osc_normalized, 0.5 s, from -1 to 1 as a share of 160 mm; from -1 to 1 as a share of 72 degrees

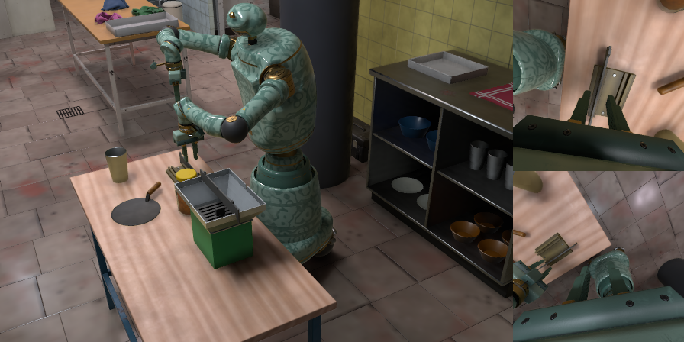R 449 -67 265, 0 0 -100, -22 -98 0, 32. L 468 158 91, 0 0 -100, 99 13 0, 30. Base. Camera 860 2062 1111, -29 -82 -49, -94 35 -4

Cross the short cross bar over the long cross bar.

[0.000, 0.000, 0.000, 0.000, 0.000, 0.000, 0.42, 0.006, -0.001, -0.061, 0.000, 0.000, 0.000, 0.46, 0.000, 0.000, 0.000]
